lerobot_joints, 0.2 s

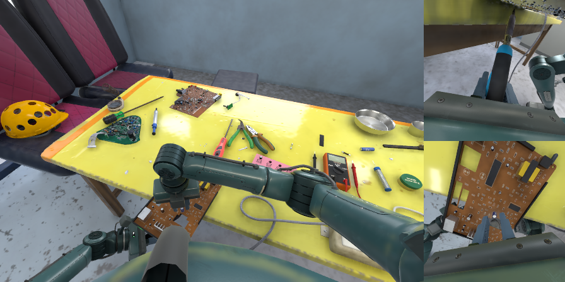R joints 47 8 -71 93 47 -100 74, 381 30 637, 1 1 -100, -1 -100 -1, 24. L joints 14 32 -51 62 133 -50 -123, 375 97 486, 15 -93 -34, -99 -16 -1, 26. Torso joints 235. Base. Head -10 45. Camera 109 -14 1166, 70 -12 -71, -17 -99 0
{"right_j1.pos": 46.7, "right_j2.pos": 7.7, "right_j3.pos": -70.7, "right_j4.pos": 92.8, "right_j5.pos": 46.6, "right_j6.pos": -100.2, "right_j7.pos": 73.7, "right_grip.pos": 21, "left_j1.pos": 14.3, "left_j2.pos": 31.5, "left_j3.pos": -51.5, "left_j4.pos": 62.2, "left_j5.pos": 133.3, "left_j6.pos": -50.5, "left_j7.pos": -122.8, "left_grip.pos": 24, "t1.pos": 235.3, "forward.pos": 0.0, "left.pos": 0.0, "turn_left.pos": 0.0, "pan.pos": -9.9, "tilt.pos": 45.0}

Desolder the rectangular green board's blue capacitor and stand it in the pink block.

{"right_j1.pos": 46.0, "right_j2.pos": 7.8, "right_j3.pos": -71.2, "right_j4.pos": 91.8, "right_j5.pos": 45.8, "right_j6.pos": -98.9, "right_j7.pos": 73.2, "right_grip.pos": 21, "left_j1.pos": 14.4, "left_j2.pos": 31.8, "left_j3.pos": -51.6, "left_j4.pos": 63.1, "left_j5.pos": 133.2, "left_j6.pos": -50.0, "left_j7.pos": -122.1, "left_grip.pos": 0, "t1.pos": 235.3, "forward.pos": 0.1, "left.pos": 0.0, "turn_left.pos": 0.0, "pan.pos": -9.9, "tilt.pos": 45.0}
